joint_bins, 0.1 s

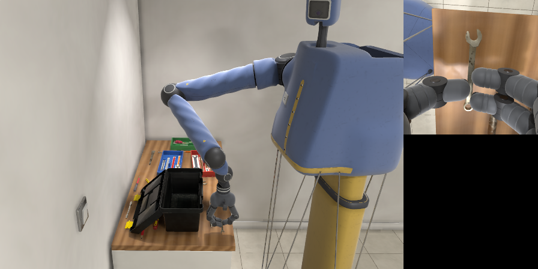R joints 77 15 -121 122 -66 -29 -157, 420 2 53, 0 0 -100, 99 -14 0, 0, tips 0 -12 158, 15 10 160, -15 10 160. Torso joints 904. Base. Camera 718 1294 1061, -14 -91 -39, -99 15 1

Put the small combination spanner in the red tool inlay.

129 125 129 130 125 129 134 0 128 128 128 128 128 128 128 128 128 128 128 128 128
